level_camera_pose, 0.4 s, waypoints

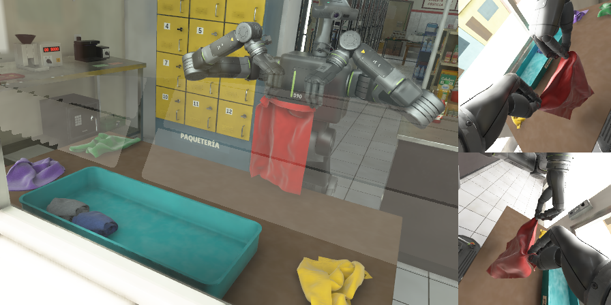R 172 282 1254, 2 100 -1, 79 -2 -61, 0, tips 14 39 125, 22 50 125, 2 49 125, -13 47 121, -28 48 109. L 298 287 1189, -2 100 1, 84 1 54, 0, tips 15 -41 124, 21 -47 124, 4 -49 125, -12 -47 122, -28 -50 110. Base. Camera 1463, 3 38 92, 100 -9 0
R543570564502600499579498439000t500500500i500500500m500500500r500500500l500500500 L574572547498600501584501554000t500500500i500500500m500500500r500500500l500500500 B500500500

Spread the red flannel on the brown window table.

R542570567502600498579497439000t506538480i496478489m504489494 L574571550498600500585502553000t506466481i498519490m501511495r500499500 B436442500
